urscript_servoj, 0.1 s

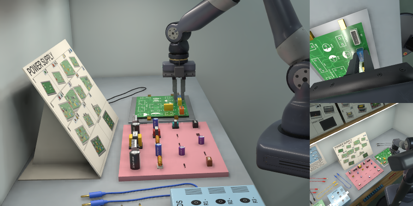R joints 0 33 91 0 55 58, 495 2 34, 0 1 -100, -85 -53 -1, 14. Torso joints 455. Camera -204 1293 453, 50 -81 -29, -85 -52 -3
servoj([-0.0008, 0.5743, 1.5945, 0.0075, 0.9672, 1.0143])
rq_move(223)
set_torso([0.455])

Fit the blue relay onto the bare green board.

rq_move(200)
